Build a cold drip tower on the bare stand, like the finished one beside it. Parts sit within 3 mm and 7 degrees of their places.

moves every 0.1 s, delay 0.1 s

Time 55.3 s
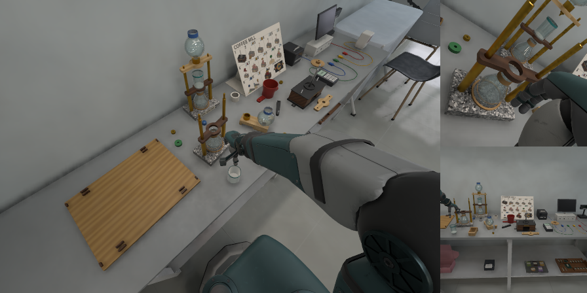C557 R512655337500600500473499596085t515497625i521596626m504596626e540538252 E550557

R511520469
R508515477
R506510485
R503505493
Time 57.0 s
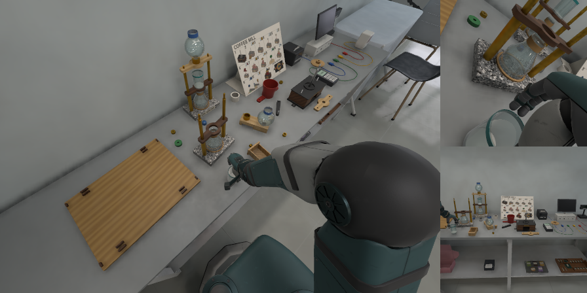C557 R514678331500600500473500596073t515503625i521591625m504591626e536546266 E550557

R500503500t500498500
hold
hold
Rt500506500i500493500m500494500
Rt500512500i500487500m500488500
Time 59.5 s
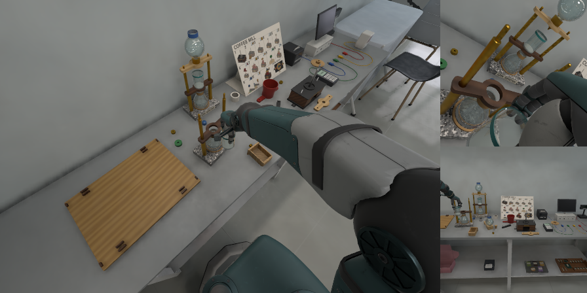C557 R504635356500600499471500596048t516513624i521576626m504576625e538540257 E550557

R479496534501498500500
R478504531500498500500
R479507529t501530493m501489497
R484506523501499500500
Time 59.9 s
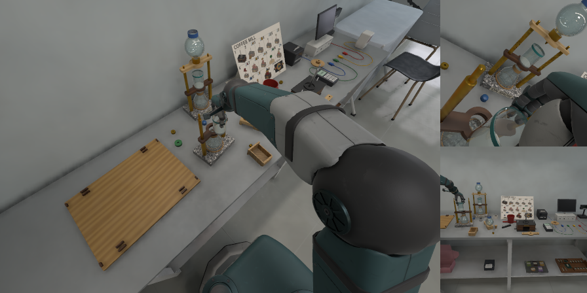C557 R496633370500600499469501595048t516513624i521576626m504576625e533548268 E550557

R489504515
R495501507
R499500502501500500500
hold
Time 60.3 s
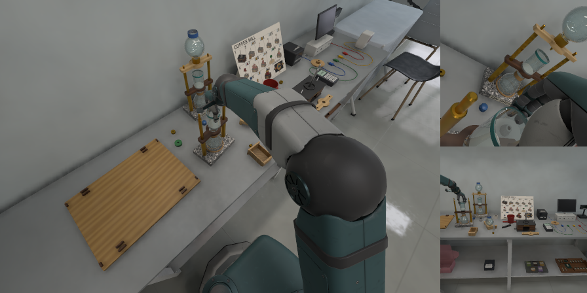C557 R492635376500600500468500595048t515513624i521576626m504576625e532551271 E550557

hold
hold
hold
R499501499500501501500
R499502499500502502500
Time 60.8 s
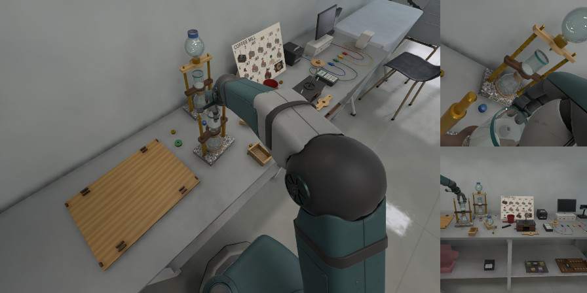C557 R492635376499600500468500595048t515513624i521576626m504576625e532551271 E550557

R499504499500502502500
R499505499
R500506499500501501500
R500505500
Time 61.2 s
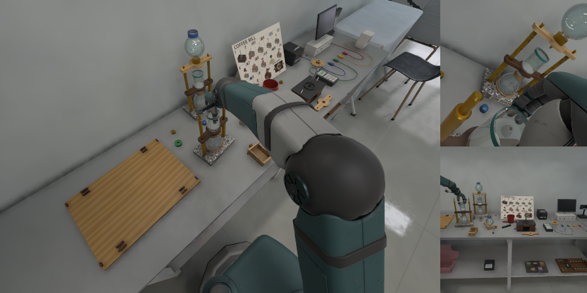C557 R491637375497600500470499595048t515513624i521576626m504576625e531551271 E550557

R500505500
R500505500
R500506499
R500506499
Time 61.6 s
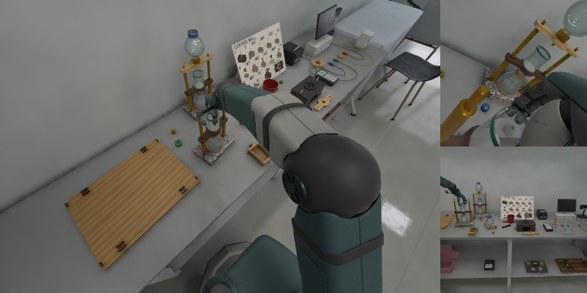C557 R491640375497600500470499596048t515513624i521576626m504576625e531552272 E550557

R500505500
R500503500
hold
hold
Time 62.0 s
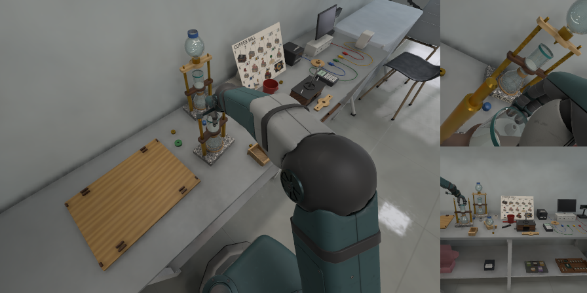C557 R491641375497600500470499596048t515513624i521576626m504576625e531553273 E550557

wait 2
Rt500519498i500488498m501493499
R501500500t500503500i500498500m500499500
Rt500498500i500502500m500502500
Rt500497500i499504500m500504500
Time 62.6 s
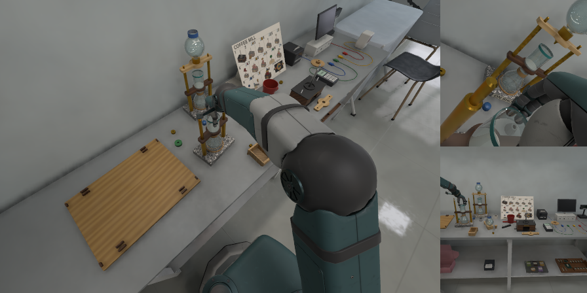C557 R491641376497600500470499596051t515511625i521578626m504577626e531553273 E550557

Rt500494500i500508500m500508500
Rt501482499i500520499m500519499
Rt501481499i500522499m500524500
Rt500484498
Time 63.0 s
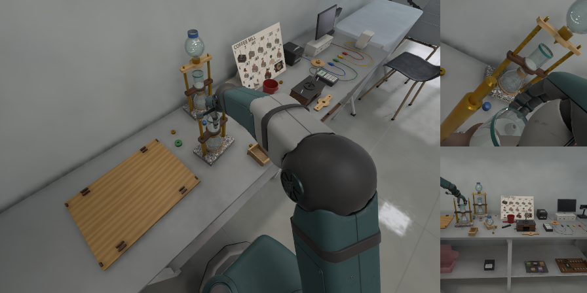C557 R491641376497600500470499596086t515496624i521597625m504596626e531553273 E550557

Ri500506500
Ri500503499
Rt500499500
hold
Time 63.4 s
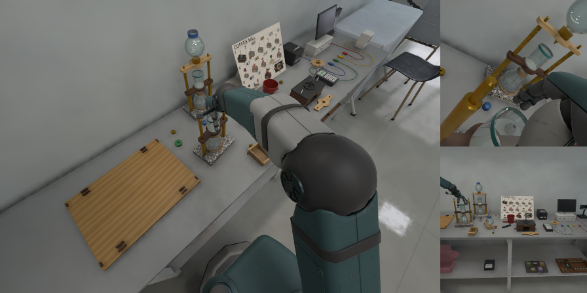C557 R491641376497600500470499596096t515488623i521604624m504605626e531553273 E550557

Ri500501500
hold
hold
hold
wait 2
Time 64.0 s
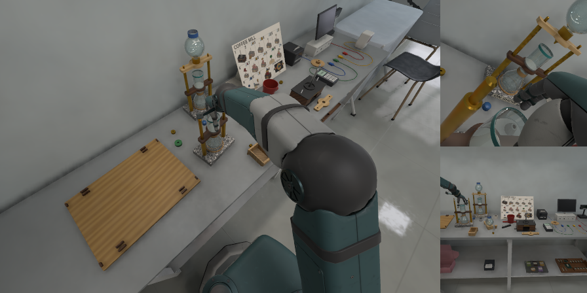C557 R491641376497600500470499596096t515488623i521605624m504605626e531553273 E550557

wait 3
R500499500
R500496500
R500489500
R501482499
R502475496
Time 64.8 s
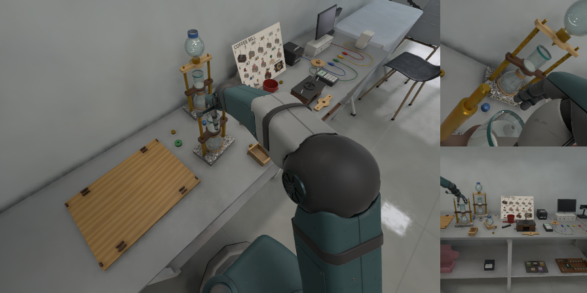C557 R491637375497600500470499596096t515488623i521605624m504605626e531551271 E550557

R507473489
R517477476500501499500
R526485464
R529491457499501498500
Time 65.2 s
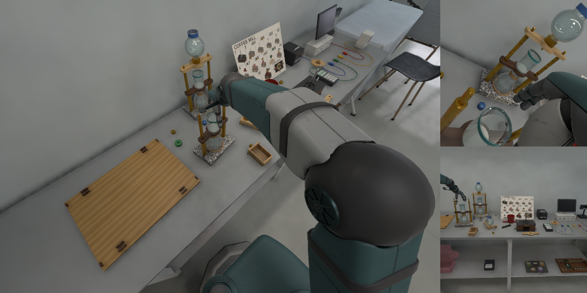C557 R498628366498600501471499596096t515488623i521605624m504605626e536543261 E550557

R528500457
R525515460499501499500
R523528464499501499500
R520536467499501499500
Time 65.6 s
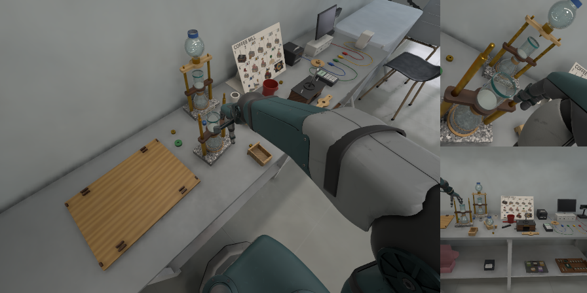C557 R508633349500600500473500596096t515488623i521605624m504605626e541536249 E550557

R518540469500502500500
R517541470500502500500
R516539471499502500500
R514536474
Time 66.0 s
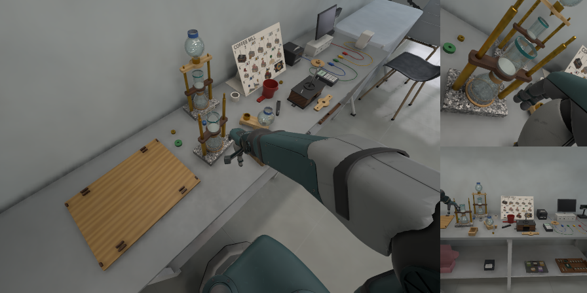C557 R515650336500600500475500597096t515488623i521605624m504605626e542536248 E550557

R512529479500501500500
R509521485500501500500
R506513490
R503506495
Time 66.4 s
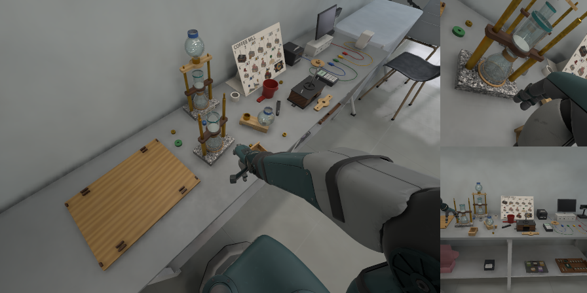C557 R519660329500600500477500597096t515488623i521605624m504605626e542537250 E550557

hold
hold
hold
B501500500
B505500500
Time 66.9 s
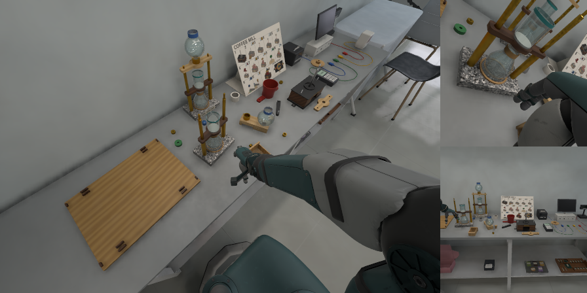C557 R519660329500600500477500597096t515488623i521605624m504605626e542537250 E550557

B510500500
B517500500
B524500500
B531500500
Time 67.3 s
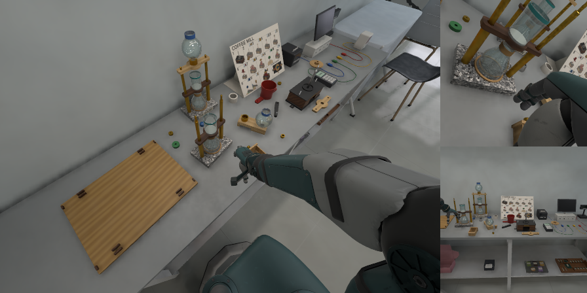C557 R520660329500600500477500597096t515488623i521605624m504605626e543537250 E550557

B536500500
B541500500
B546500501
B551500501
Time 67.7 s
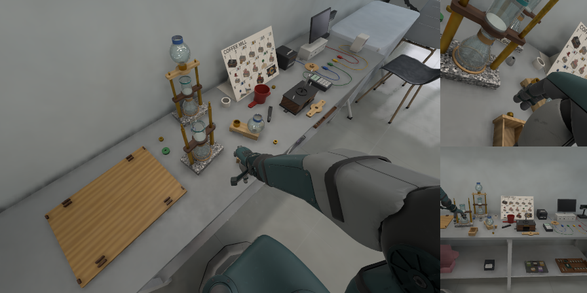C557 R520660329500600500477500597096t515488623i521605624m504605626e542537250 E550557

B556500501
B561500500
B564500500
B567500500
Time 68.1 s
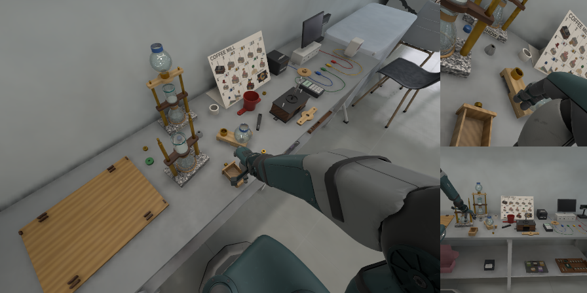C557 R520660329500600500477500597096t515488623i521605624m504605626e542537250 E550557

B570500500
R500500500 B573500500
B573500501
B574500501
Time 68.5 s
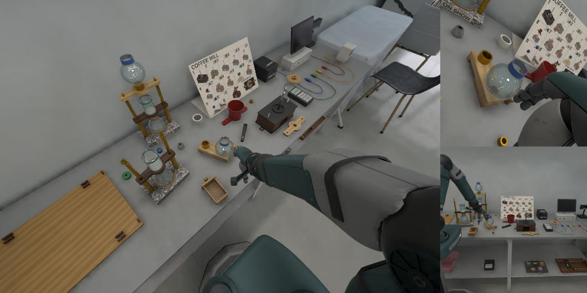C557 R519660329500600500477500597096t515488623i521605624m504605626e542537250 E550557

B575500501
B575500500
B574500500
B573500500
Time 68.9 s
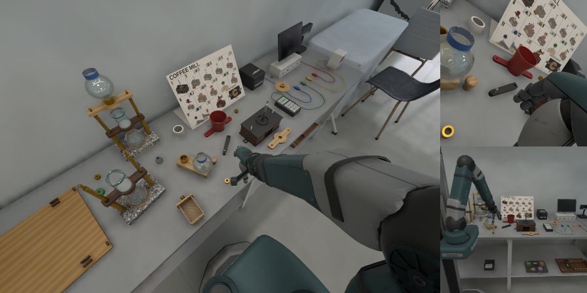C557 R519660329500600500477500597096t515488623i521605624m504605626e542537250 E550557

B571500500
B569500500
B565500501
B562500501
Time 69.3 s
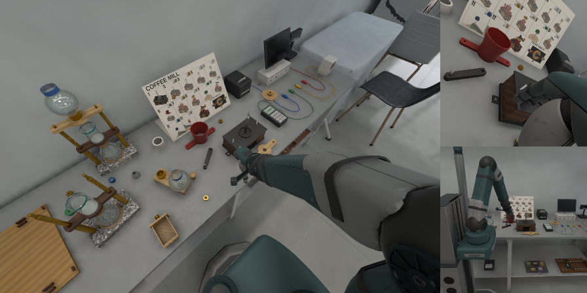C557 R519660329500600500477500597096t515488623i521605624m504605626e542537250 E550557

B558500500
B554500500
B550500500
B545500500
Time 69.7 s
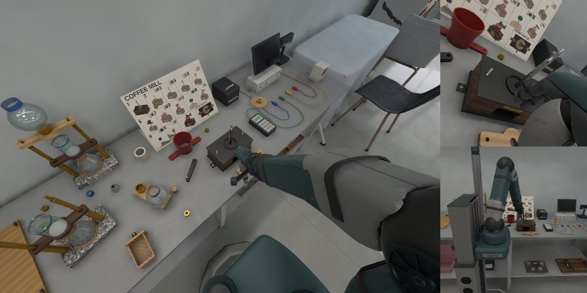C557 R519660329500600500477500597096t515488623i521605624m504605626e542537250 E550557

B539500500
B533500501
B527500501
B521500500
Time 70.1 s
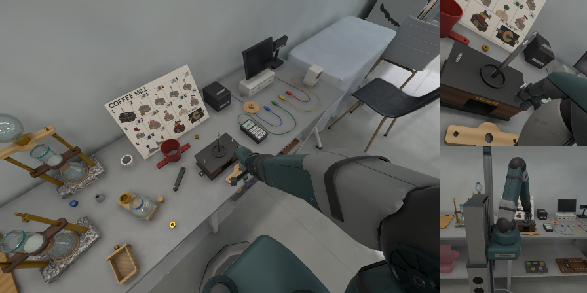C557 R519660329500600500477500597096t515488623i521605624m504605626e542537250 E550557

B514500500
B508500500
hold
hold
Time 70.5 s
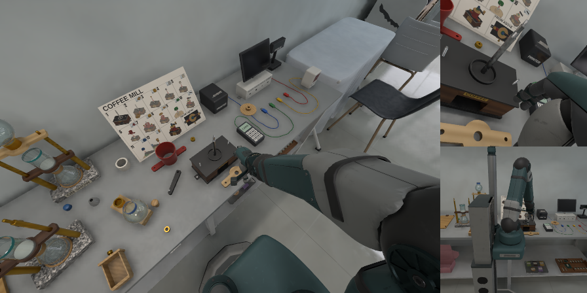C557 R519660329500600500477500597096t515488623i521605624m504605626e542537250 E550557

hold
R501506500
R501513500
R502522500
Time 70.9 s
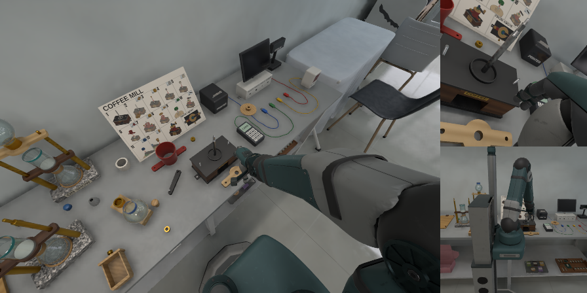C557 R520663329500600500477500597096t515488623i521605624m504605626e542538253 E550557

R502528500500501500500
R503530500
R502529500
R502522500
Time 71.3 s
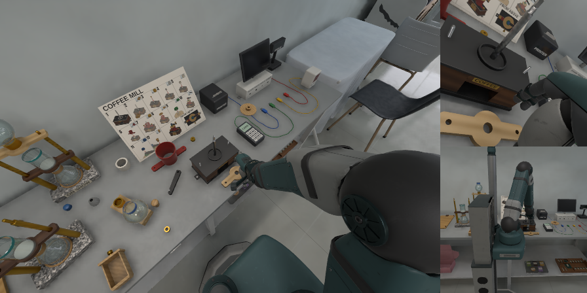C557 R520675329500600500478500597096t515488623i521605624m504605626e539544263 E550557

R501515500
R501507500
hold
hold
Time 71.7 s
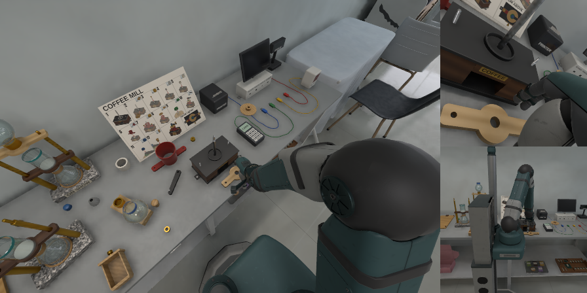C557 R521679329500600500478500598096t515488623i521605624m504605626e539546266 E550557

hold
R499505505
R499512510
R498518514
R498520515500501500500
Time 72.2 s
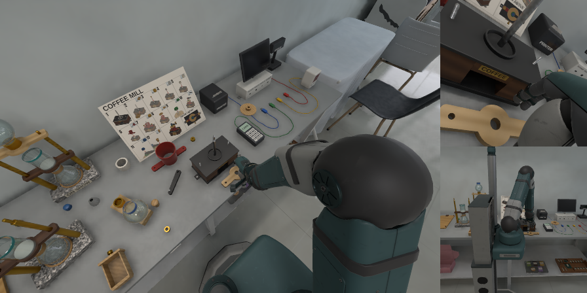C557 R520683333500600500478500598096t515488623i521605624m504605626e538550271 E550557

R499519510
R499516505
R500514501
R500513500
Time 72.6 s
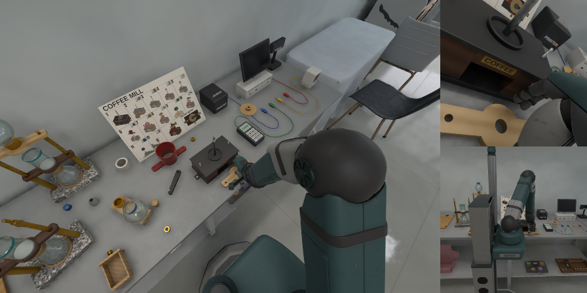C557 R520691336500600500478500598096t515488623i521605624m504605626e537556278 E550557

R500512499
R500510500
R500506500
hold
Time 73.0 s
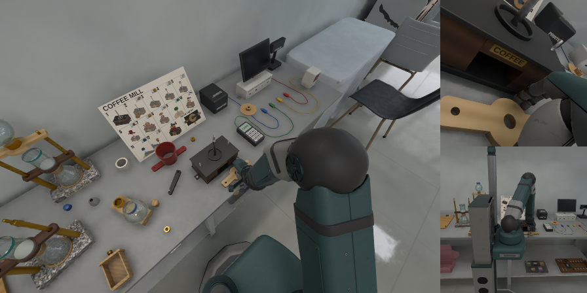C557 R520695335500600500478500598096t515488623i521605624m504605626e536559280 E550557

hold
Rt500510501i500493501m500495499
R500500500500500500500t500516501i500485501m500489499
Rt500515501i500486501m500489500
Rt500512500i500489500m500487500
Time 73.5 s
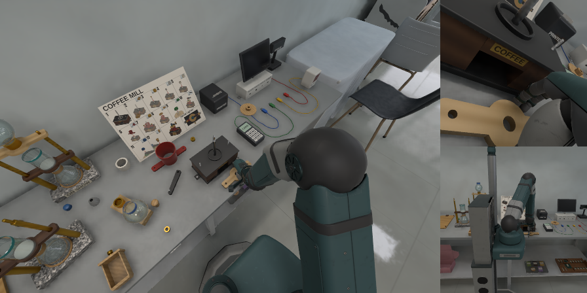C557 R520695336500600500478500598076t515502624i521592626m504595625e536559281 E550557

Rt500512500i500489500m500488500
Rt500512500i500490500m500488500
Rt500501500i500501500m500497500
Rt501511500i500495500
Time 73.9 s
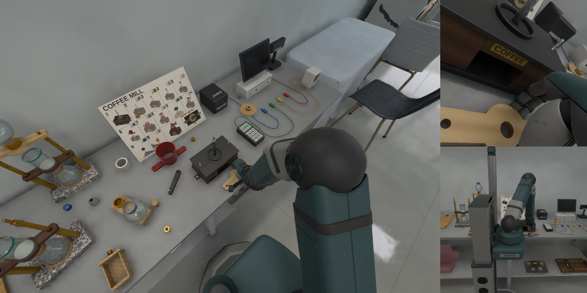C557 R520695335500600500478500598063t515508625i521587626m504585625e536559281 E550557

Rt502523497i500487499m500497499
Rt502531495i499481498m500493499
R500498499t502529495i499480498m500492499
R500492499t502529494i499478497m500489498
R500483500
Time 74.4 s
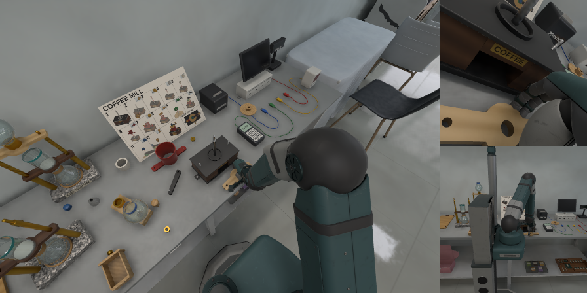C557 R520695335500600500478500598060t515511625i521587625m504585625e536559280 E550557

R499472501
R498462503
R497454504500499500500
R496449506
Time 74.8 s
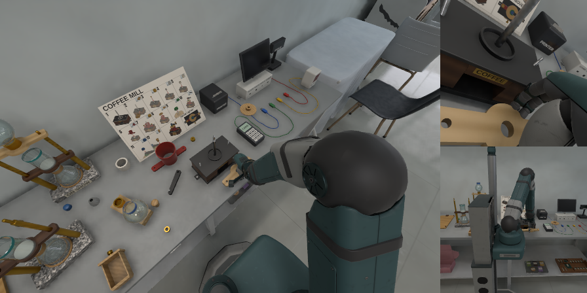C557 R519679336500600500478500598060t515510624i521586625m503584625e538548269 E550557

R495446507
R495446507
R495447506500499500500
R495447506
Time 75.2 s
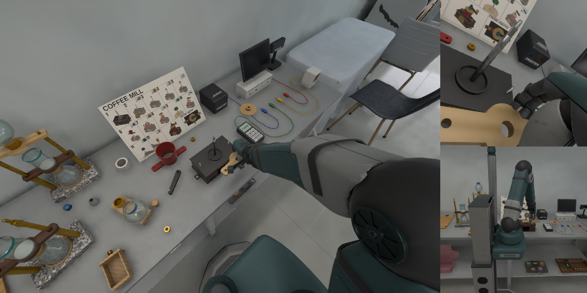C557 R517656339500600500477500597060t515510624i521586625m503584625e541539254 E550557

R495447507
R495447507500499500500
R495447507
R494447507
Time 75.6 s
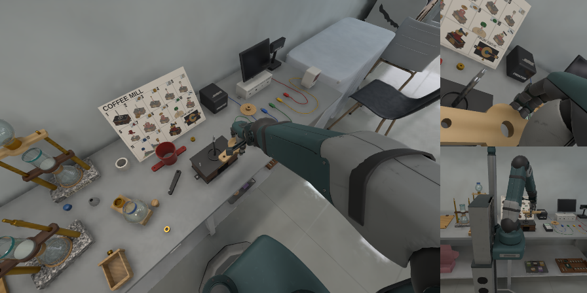C557 R515633342500600500476500597060t515510624i521586625m503584625e544534242 E550557

R492449511500499500500
R488454517500498500500
R480469528499497500500
R473485538499497500500
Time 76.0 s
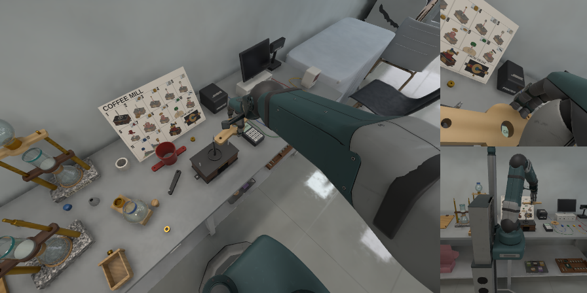C557 R510615350500600500473500596060t515510624i521586625m503584625e543534242 E550557

R469495544500497500500
R468499544501497500500
R471500539501497500500
R475501533501498501500
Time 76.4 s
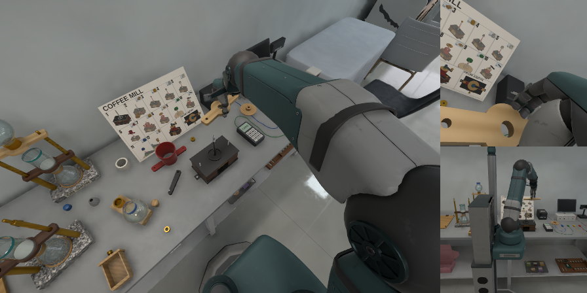C557 R497613368500600499469501595060t515510624i521586625m503584625e536542259 E550557

R481501525501499501500
R488500516501499500500
R494499508
hold
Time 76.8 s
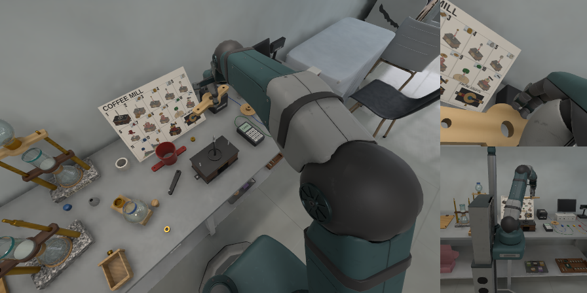C557 R492613375500600499467501595060t515510624i521586625m503584625e533547266 E550557

hold
Rt502531494i499479498m501491499
hold
B497500500
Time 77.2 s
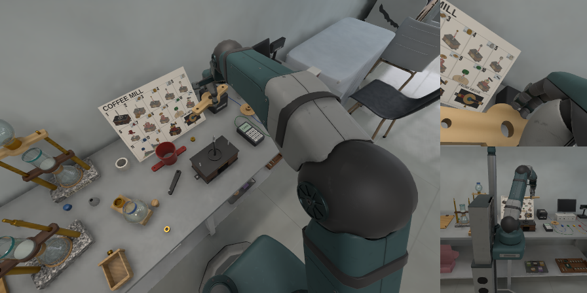C557 R491613375500600500467500595060t515511624i521586625m504584625e533547267 E550557

B492500500
B485500500
B479500500
B473500500
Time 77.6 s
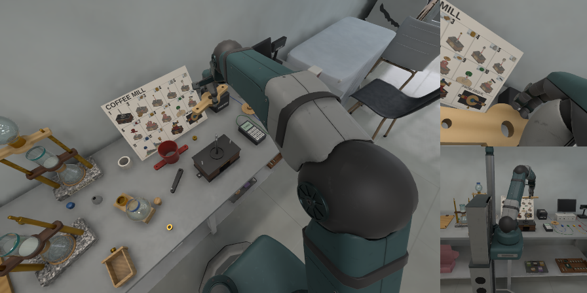C557 R491613375500600500467500595060t515511624i521586625m504584625e533547267 E550557

B467500500
B461500500
B456500500
B451500500
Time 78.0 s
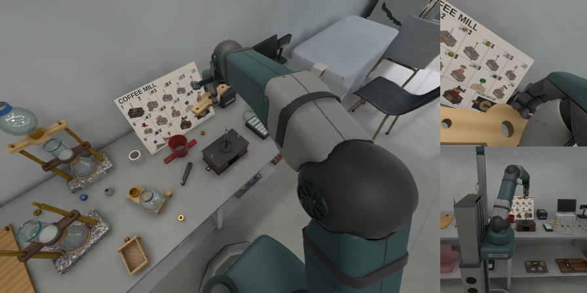C557 R491613375500600500467500595060t515511624i521586625m504584625e533547267 E550557

B447500500
B442500499
B438500499
B435500500
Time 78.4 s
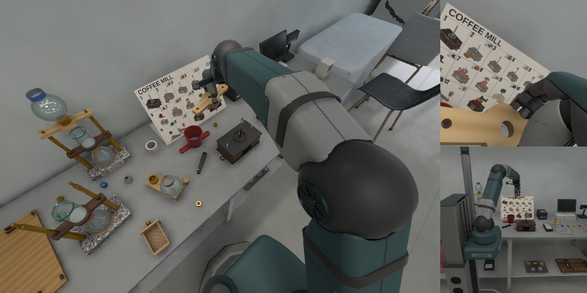C557 R491613375500600500467500595060t515511624i521586625m504584625e533547267 E550557

B432500500
B430500500
B427500500
B426500500
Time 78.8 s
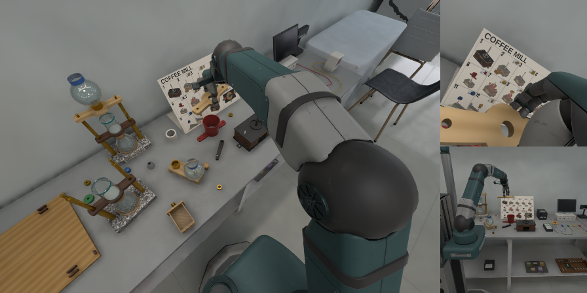C557 R491613375500600500467500595060t515511624i521586625m504584625e533547267 E550557

Rt504530495 B425500499
B425500499
B425500500
B425500500
